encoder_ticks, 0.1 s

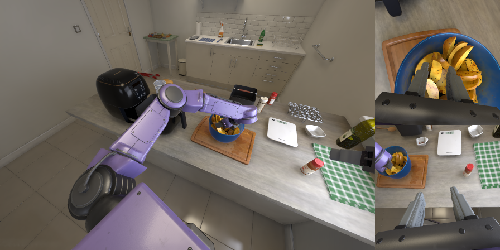R joints 106 63 109 125 58 99 12, 481 -167 370, 60 24 -76, 37 -93 0, 50. L joints 105 17 57 71 48 104 96, 636 219 122, 22 56 -80, 96 -27 8, 36. Torso joints 827. Base. Head 38 46. Camera 113 50 644, 54 43 -72, 62 -78 0
3252,2765,3284,3470,2705,3176,2189,50,3243,2244,2692,2860,2597,3231,3141,36,827,0,0,2048,2484,2571

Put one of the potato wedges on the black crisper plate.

3252,2766,3284,3470,2705,3176,2189,50,3213,2252,2689,2847,2587,3202,3154,36,827,0,0,2048,2483,2571
